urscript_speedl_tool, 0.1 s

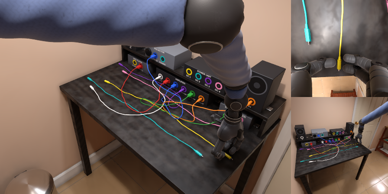R 328 765 651, 6 100 -3, 79 -2 61, 18, tips 0 -21 159, 15 19 160, -15 20 160. Base. Camera 775, 1 60 80, 100 -1 0

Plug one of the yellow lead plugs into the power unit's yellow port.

speedl(in_tool([0.004, -0.002, 0.037, 0.00, 0.00, 0.00]), a=5)
rq_move(224)
set_thumb([0.000, 0.000, 0.000])
set_index([0.000, 0.000, 0.000])
set_middle([0.000, 0.000, 0.000])
set_base([0.000, 0.000, 0.00])
